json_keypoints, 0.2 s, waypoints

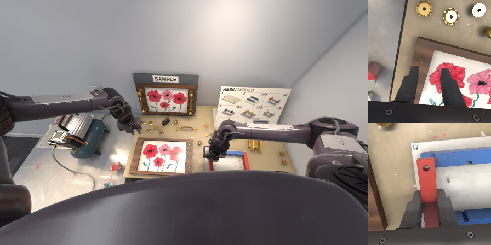R 298 -188 76, 0 0 -100, -17 -99 0, 19. L 481 230 144, 0 0 -100, 0 -100 0, 30. Base. Camera 124 -9 791, 51 -7 -86, -13 -99 0
{"right": {"points": [298.0, -187.8, 196.1, 301.0, -168.4, 76.1, 294.4, -206.9, 76.1]}, "left": {"points": [481.9, 229.6, 264.0, 481.4, 205.1, 143.9, 481.3, 255.0, 144.1]}, "base": [0.0, 0.0, 0.000]}

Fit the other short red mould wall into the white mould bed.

{"right": {"points": [298.9, -188.0, 182.6, 300.4, -177.8, 62.6, 297.2, -197.5, 62.5]}, "left": {"points": [481.5, 229.8, 264.2, 481.4, 204.9, 144.2, 481.4, 254.7, 144.2]}, "base": [-0.1, -0.2, 0.000]}
